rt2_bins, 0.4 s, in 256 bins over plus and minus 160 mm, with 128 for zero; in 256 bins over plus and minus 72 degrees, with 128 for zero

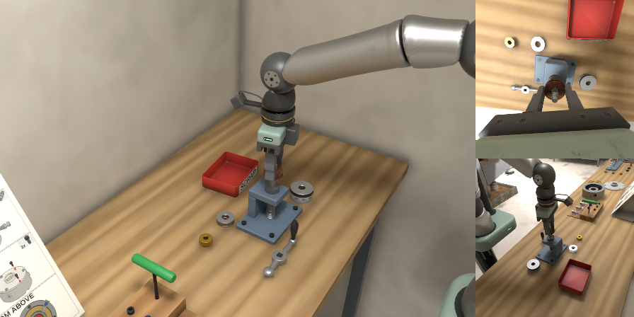R 538 25 145, 0 0 -100, 21 -98 0, 40. Camera 146 790 747, 44 -70 -56, -84 -55 2

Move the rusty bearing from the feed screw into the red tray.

0 129 128 135 128 128 213 252
